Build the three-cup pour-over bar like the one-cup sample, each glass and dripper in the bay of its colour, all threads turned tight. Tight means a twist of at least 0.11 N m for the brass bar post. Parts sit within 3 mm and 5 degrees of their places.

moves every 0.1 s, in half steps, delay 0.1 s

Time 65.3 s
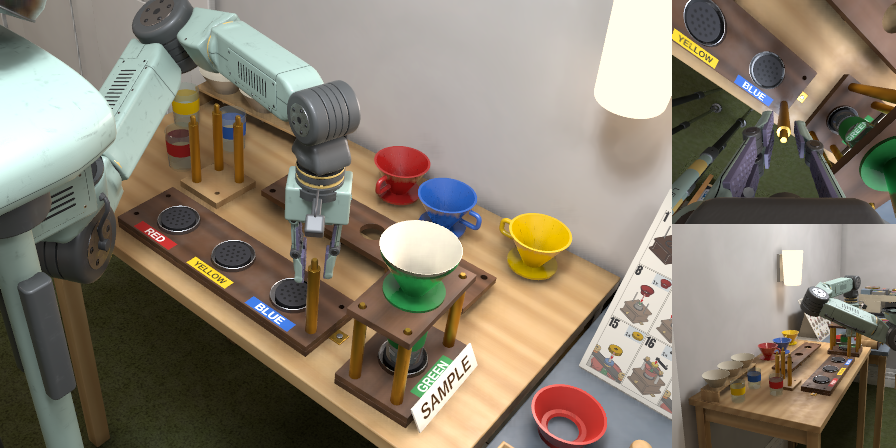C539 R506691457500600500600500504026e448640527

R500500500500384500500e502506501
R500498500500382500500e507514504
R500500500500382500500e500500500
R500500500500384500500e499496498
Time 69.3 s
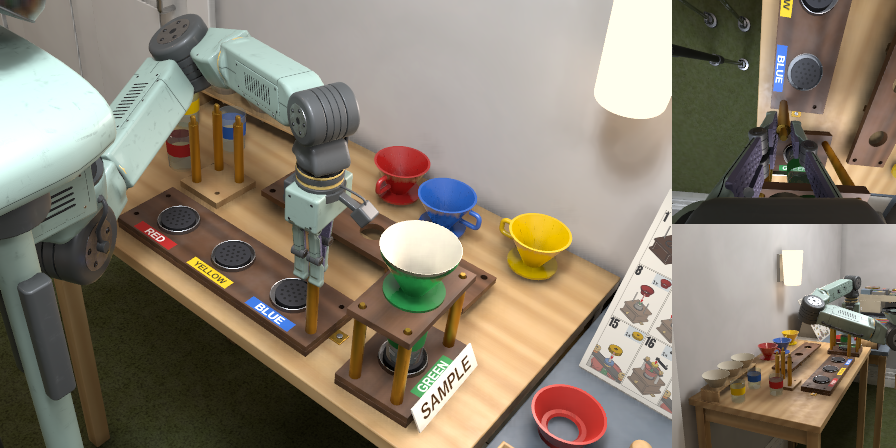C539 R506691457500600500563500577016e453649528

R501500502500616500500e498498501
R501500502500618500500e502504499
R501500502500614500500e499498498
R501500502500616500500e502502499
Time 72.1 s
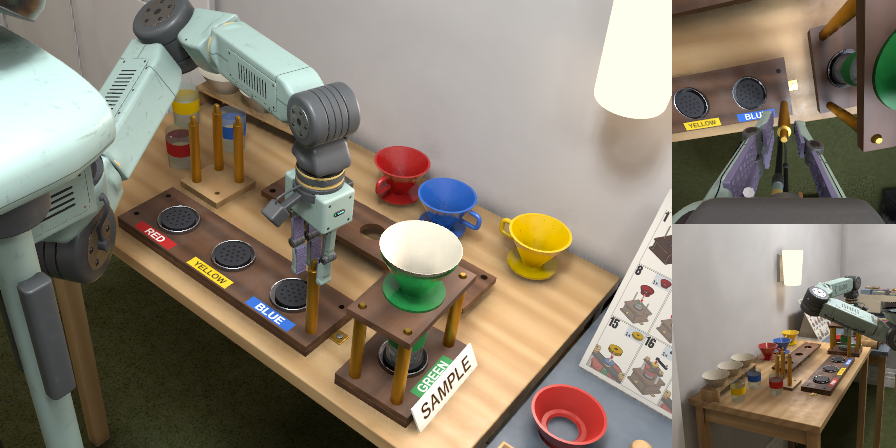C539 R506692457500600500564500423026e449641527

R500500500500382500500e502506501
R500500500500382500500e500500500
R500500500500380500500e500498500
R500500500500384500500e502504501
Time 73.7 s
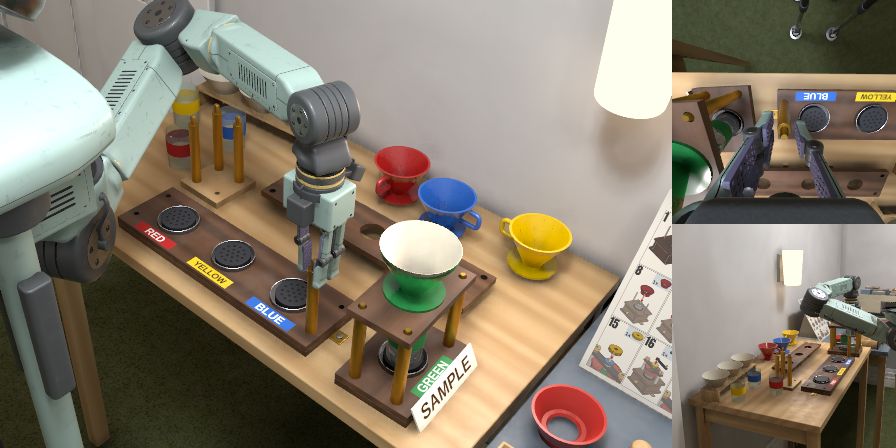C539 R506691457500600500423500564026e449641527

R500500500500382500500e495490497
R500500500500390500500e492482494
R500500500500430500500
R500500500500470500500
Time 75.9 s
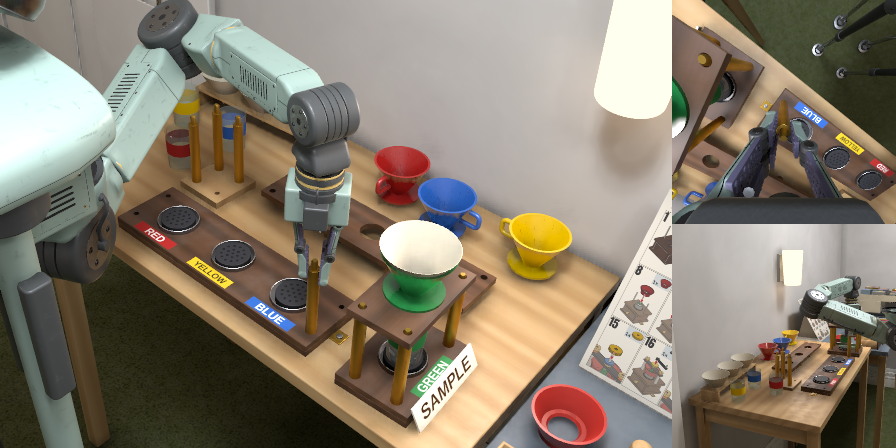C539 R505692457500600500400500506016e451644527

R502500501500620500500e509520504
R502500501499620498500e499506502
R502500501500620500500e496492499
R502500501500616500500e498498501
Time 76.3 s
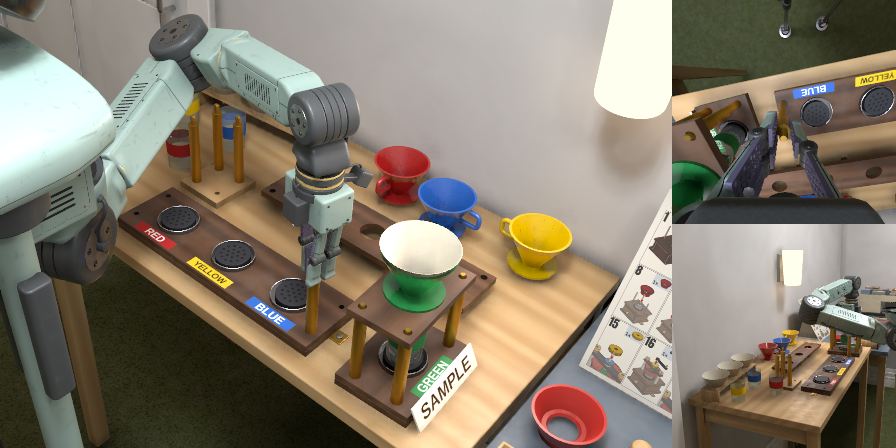C539 R505692457500600500438500578016e453649528

R502500501500618500500e500500500
R502500499500618500500e499500502
R500500500500618500500e502506501
R501500502500616500500e498500501
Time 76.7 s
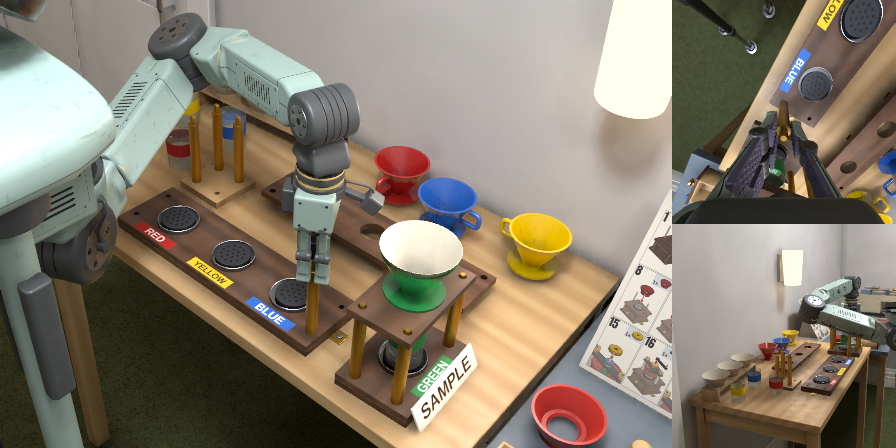C539 R506692457500600500526500596016e453649528

R501500502500620500500e501506502
R501500502500618500500e500502500
R501500502500618500500e496492499
R501500502500616500500e498496499
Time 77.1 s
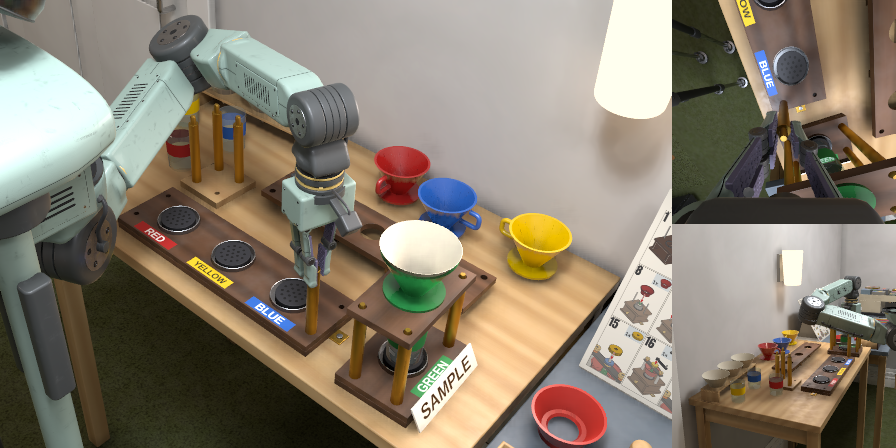C539 R506692457500600500589500546016e454650528

R501500502500616500500e500500500
R501500502500618500500e500500500
R501500502500620500500e504504499
R501500502500616500500e498500501
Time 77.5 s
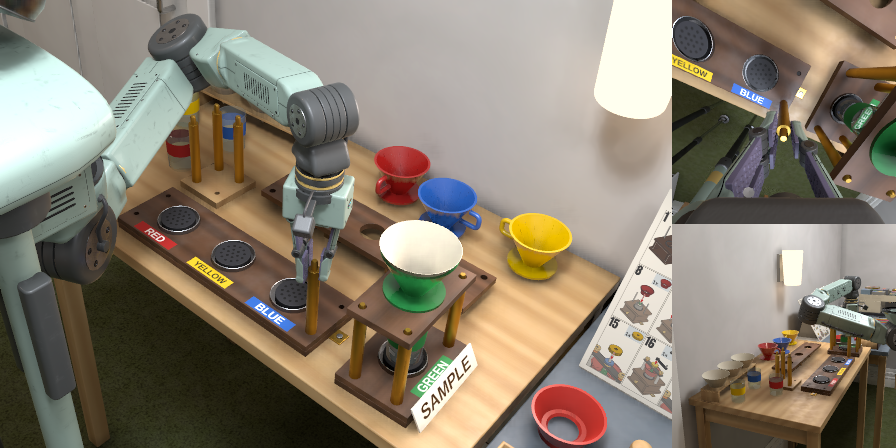C539 R506692457500600500594500465016e453649528

R501500502500616500500e502502499
R501500502502618499500e500498500
R501500502502618499500e498492499
R501500502500616500500e498496499
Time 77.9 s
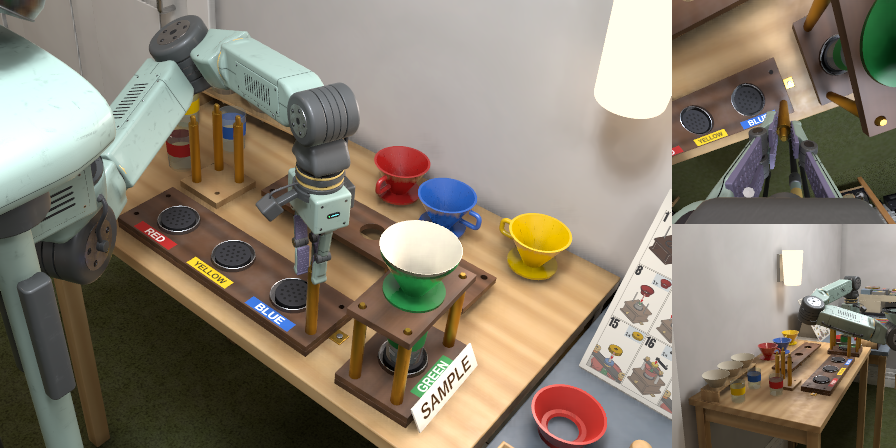C539 R506692457500600500538500407016e453650528

R501500502500616500500e500500500
R502500501500620500500e513518501
R502500501500610500510
R502500501499572498500
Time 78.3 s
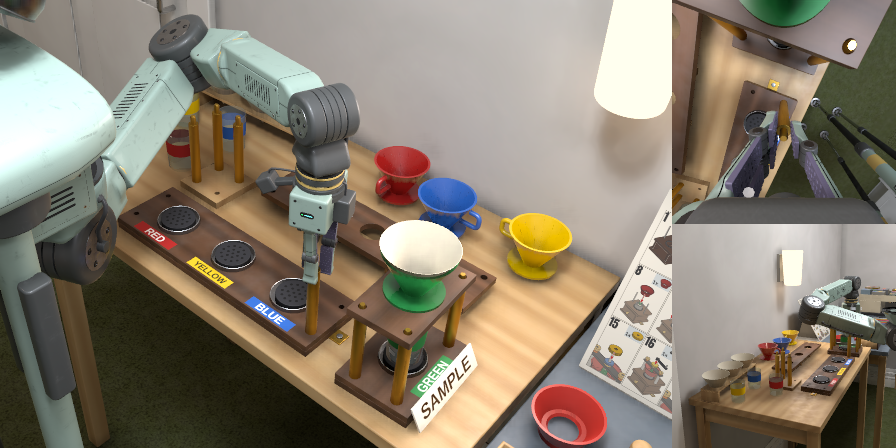C539 R505692457499600500458500409016e454650528

R501500502499530498500
hold
hold
hold
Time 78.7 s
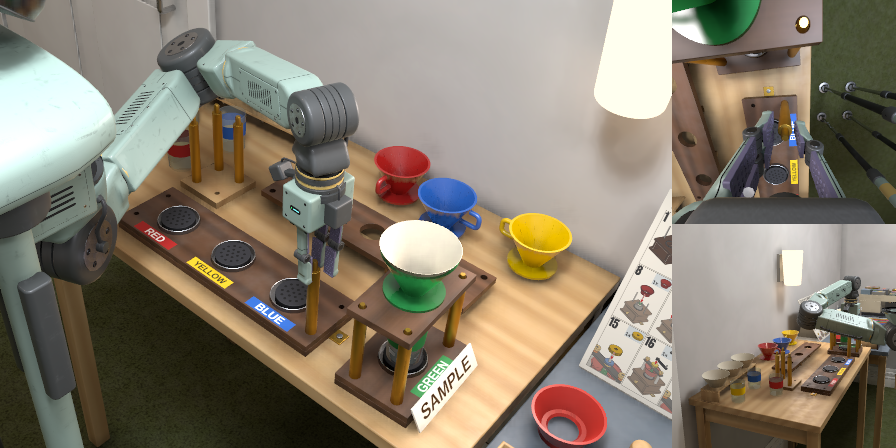C539 R506692457500600500431500428026e456655529

R500500500500454500500
R500500500500408500500
R500500500500382500500
R500500500500384500500e468436488
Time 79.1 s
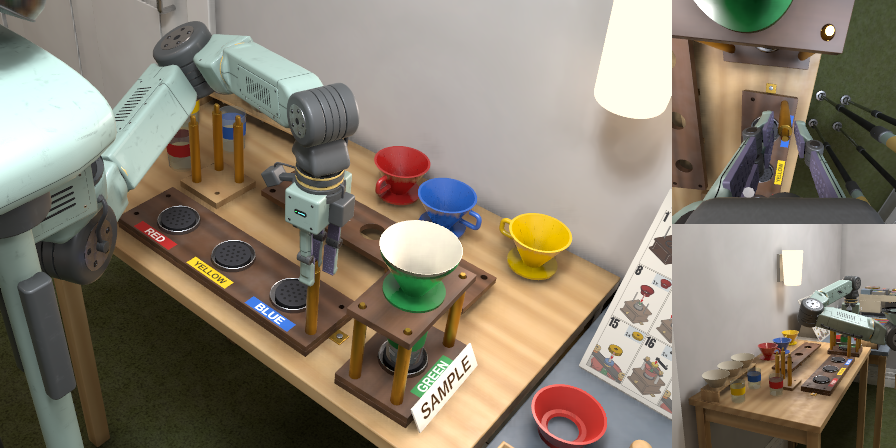C539 R506692457500600500456500410026e454651529

R500500500500384500500
R500498500500384500500e483468492
R500498500498382501500e496494499
R500500500498382501500e501504502
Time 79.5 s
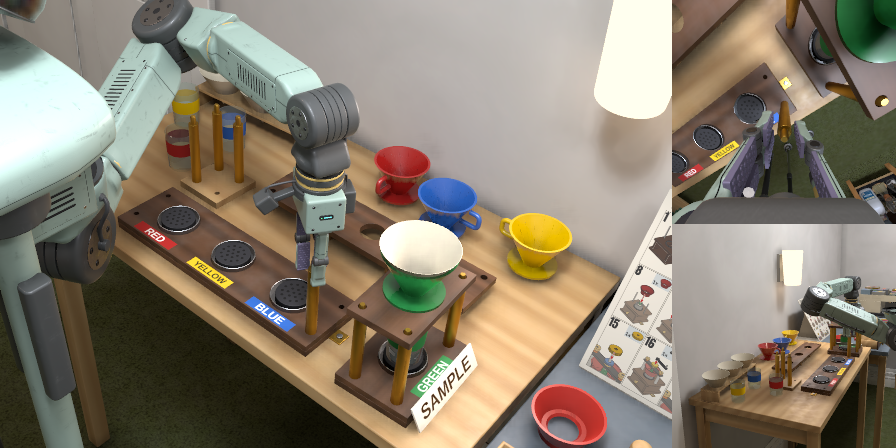C539 R506692457500600501526500403026e448640526

R500500500500384500500e501502502
R500500500500382500500e502504501
R500500500500382500500e500500500
R500500500500382500500e500502500
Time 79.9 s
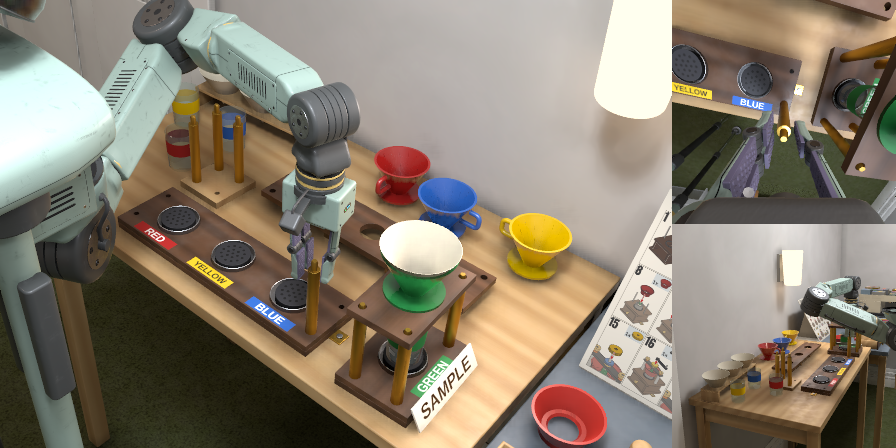C539 R506692457500600500593500464026e449641527

R500500500500384500500e500502500
R500500500500384500500e500500500
R500500500500384500500e500500500
R500500500500384500500e502502499
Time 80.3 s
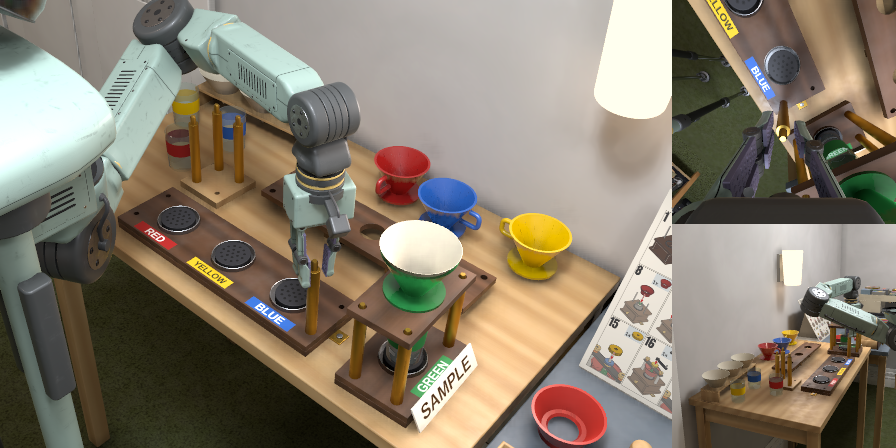C539 R506692457500600500594500535026e449641527

R500500500500384500500e502500499
R500500500500384500500e502500499
R500500500500384500500e502502499
R500500500500390500500e498496499
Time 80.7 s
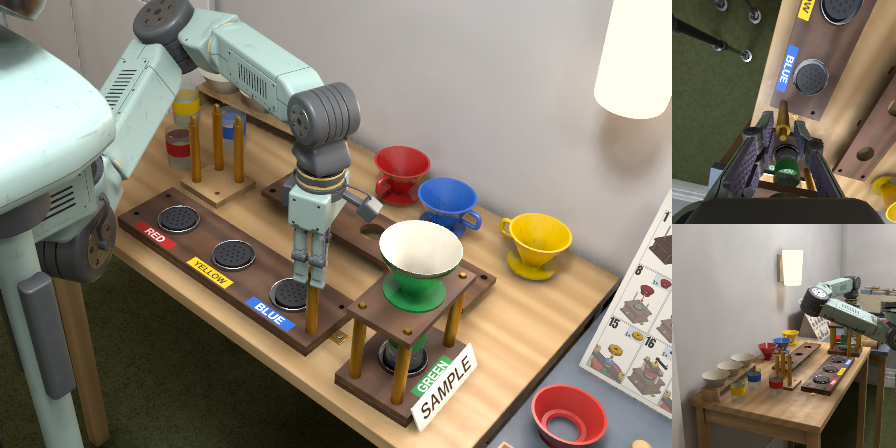C539 R506692457500600500538500593026e449641527

R500500500500430500500
hold
R500500500500496500500
R500500500500500500474
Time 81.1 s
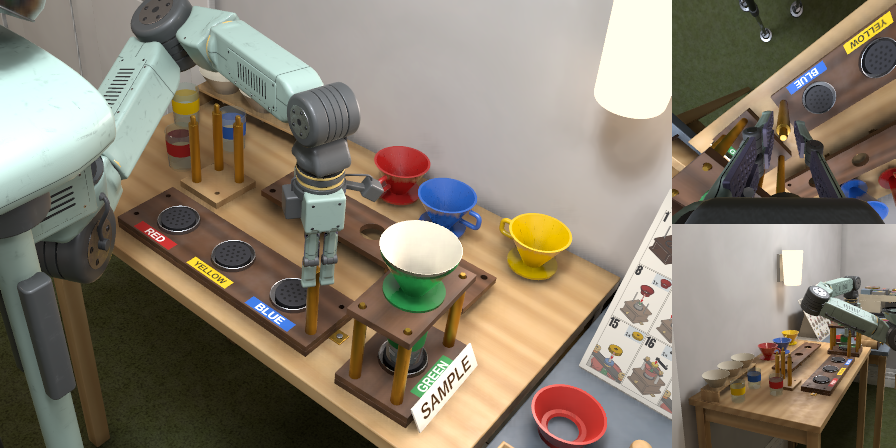C539 R506692457500600500477500597026e448639526

hold
hold
hold
hold
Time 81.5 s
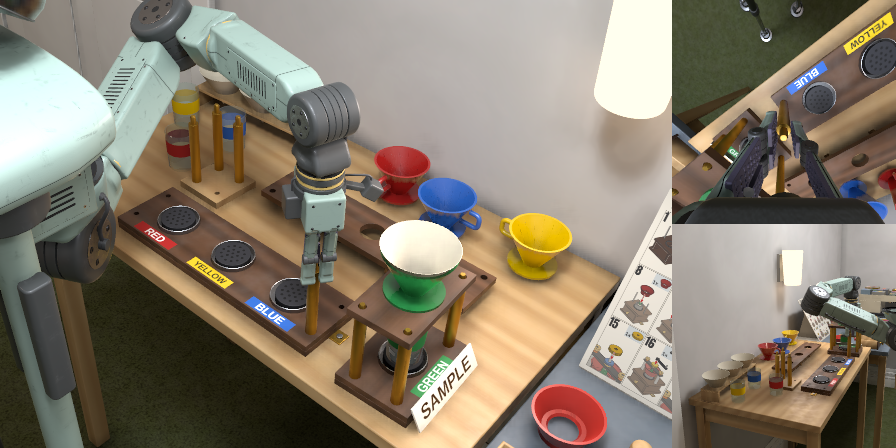C539 R506692457500600500476500597017e448639526

hold
hold
hold
R500500500500544500500
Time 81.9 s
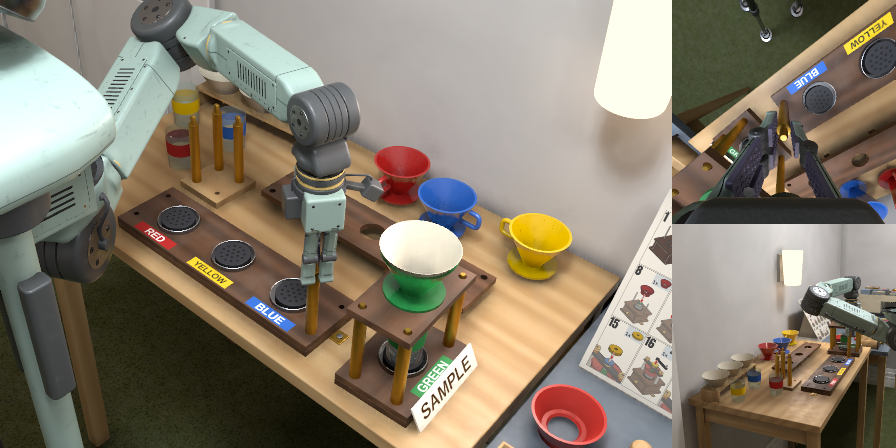C539 R506692457500600500476500597016e448639526

R500500500500590500500
R500500500500612500500e532562512
R501500502500612500500e521542507
R501500502500614500500e513526503
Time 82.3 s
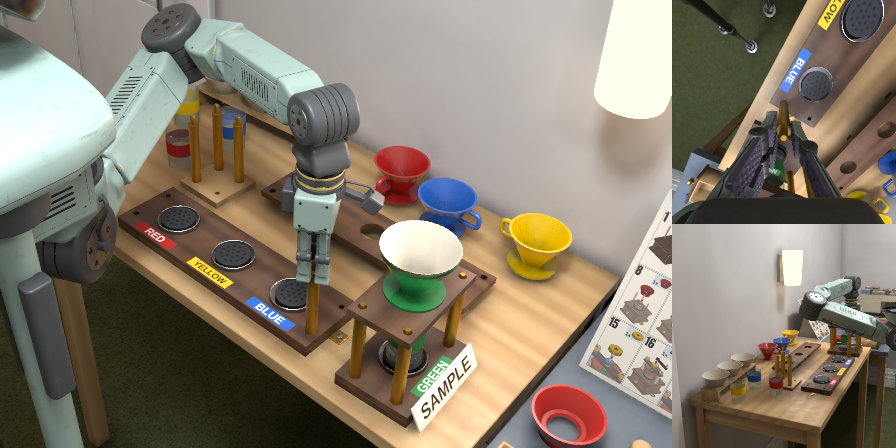C539 R506692457500600500525500597016e452647528

R501500502500612500500e502502499
R501500502500612500500e500500500
R501500502500614500500e498498501
R501500502500614500500e498498501
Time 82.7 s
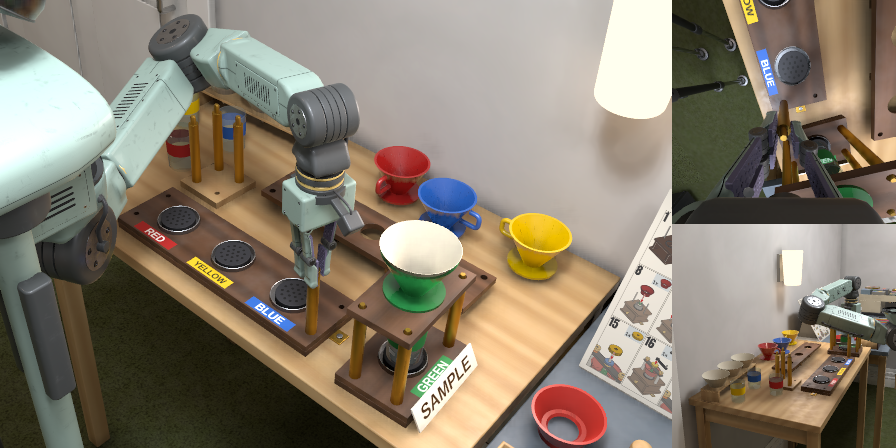C539 R506692457500600500582500558016e453650528

R501500502500612500500e502502499
R501500502502614499500e498496501
R501500502502612499500e500500500
R501500502500614500500e498498501
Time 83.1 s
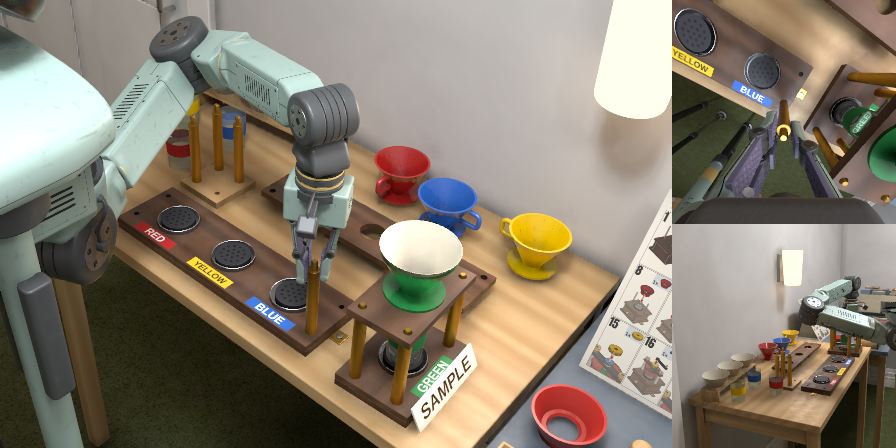C539 R506692457500600500596500472016e454650528

R501500502500610500500e498498501
R501500502500590500500e496490499
R502500501502572499500
R502500501502562499500e502504501
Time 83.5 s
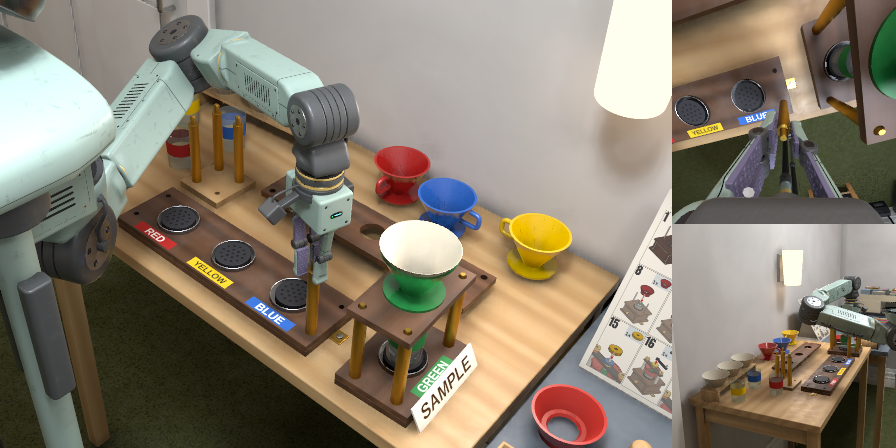C539 R505692457500600500551500414016e453650528

R501500502500560500500e496494499
R501500502500560500500
R501500502500560500500e496494499
R502500501500560500500e494488500
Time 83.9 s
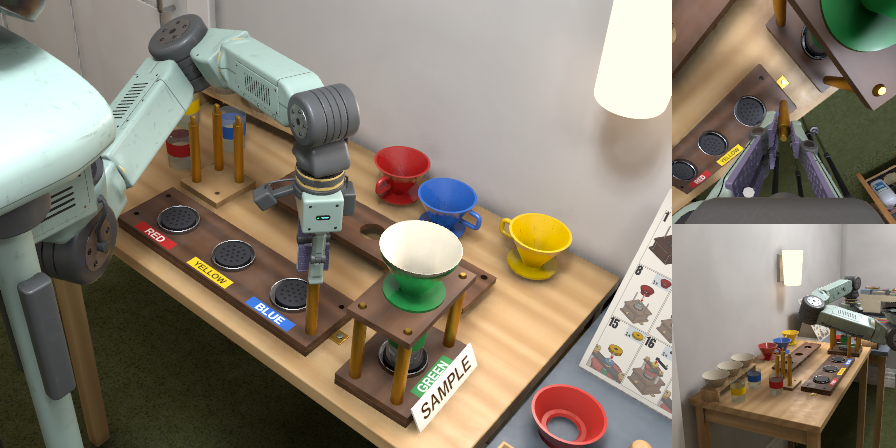C539 R505692457500600500511500401017e454650528

R501500502499556498500
R501500502499536498500
hold
hold
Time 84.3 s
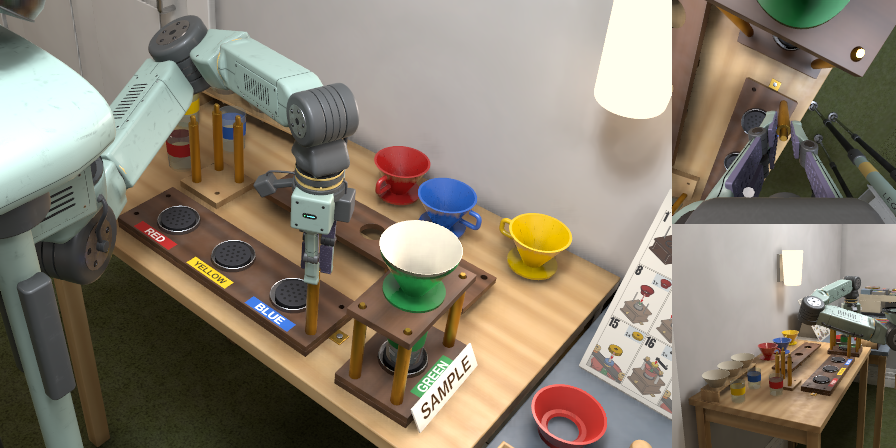C539 R506692457500600499475499403016e453650529

hold
R501500502502500499510
hold
hold
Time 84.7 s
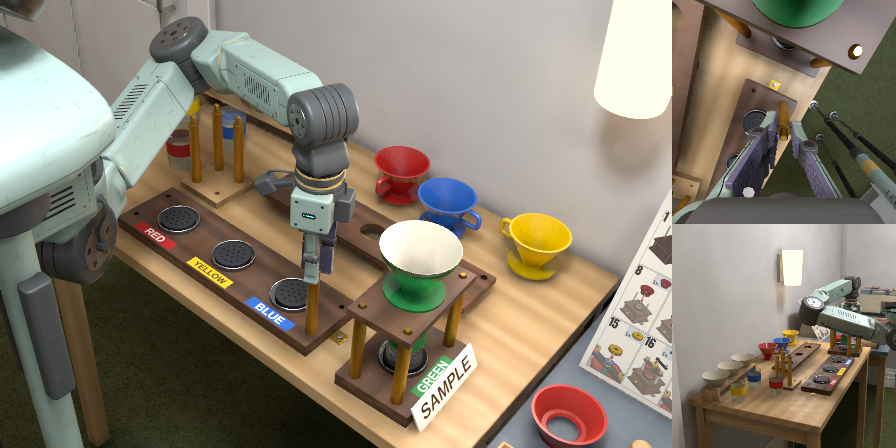C539 R506692457500600499474499404016e454651529

hold
R500494500
R500480500
R499462502
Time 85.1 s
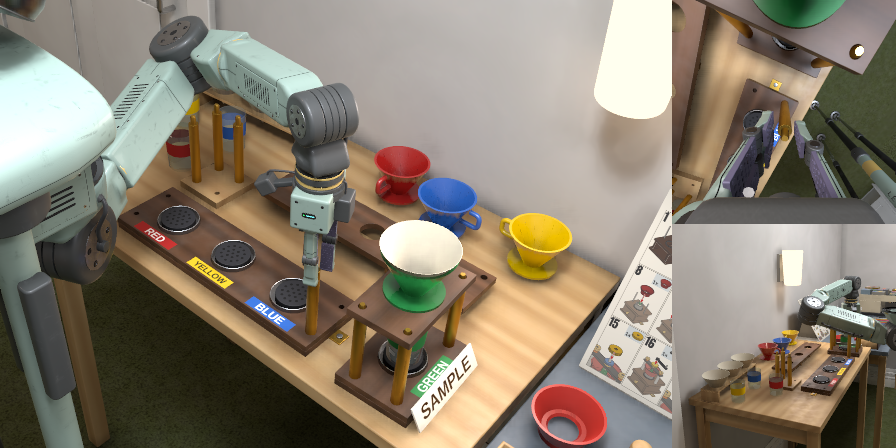C539 R506692457500600500474500404026e453650528

R498446509500496500500
R492448523500490500500
R482464546500480500500e449486512
R473484569500472500500e427502522
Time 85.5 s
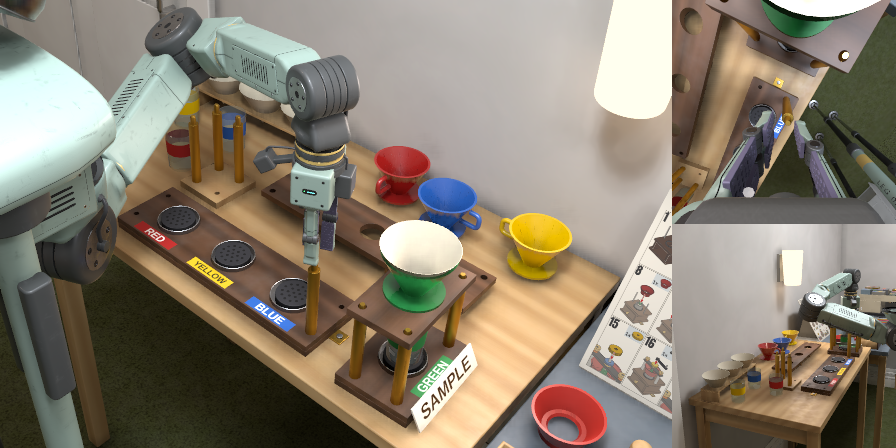C539 R505682459500600500477500403026e451646528

R469494585501466502500e400490521
R465498592501462502500e387480512
R465498591500462500500e392490509
R465498591500462500500e407506507
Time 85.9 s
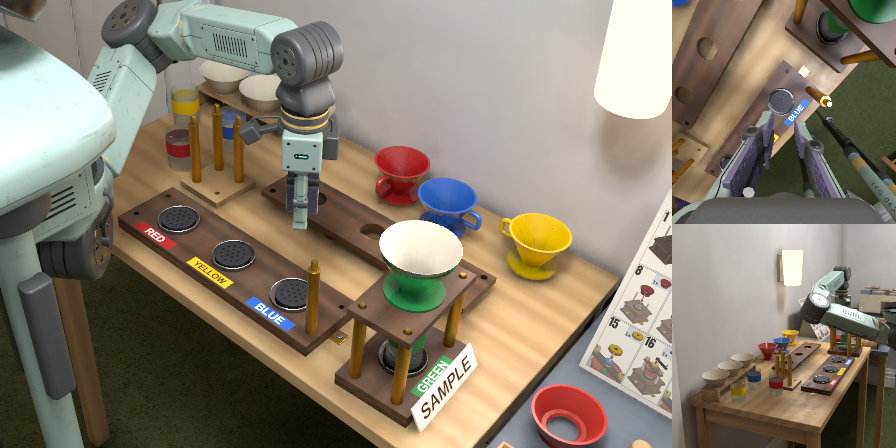C539 R500680473500600500496500400026e432644532

R464498595500460500500
R464498595501462502500e411494491
R465496592501462502500e412476481
R465496592502462501500e422482480
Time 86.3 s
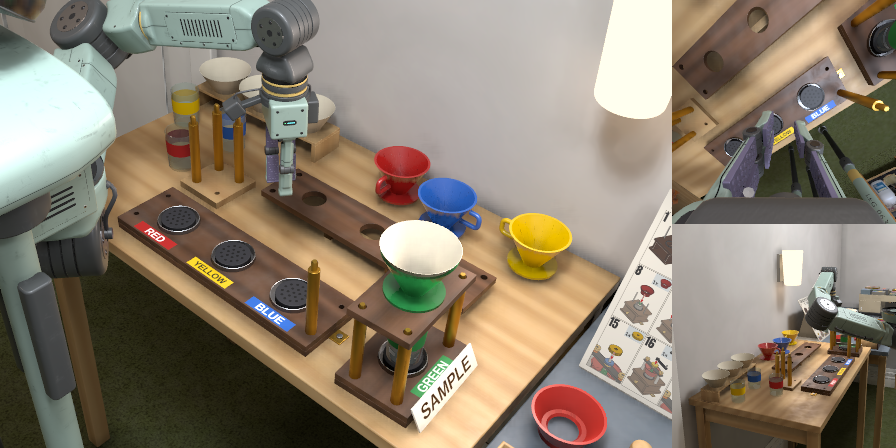C539 R491680495500600499527499404026e413645532

R465498592502462499500e436500486
R465500592502462499500e445508488
R464498595500460500500e451506488
R465498592500462500500e459504488
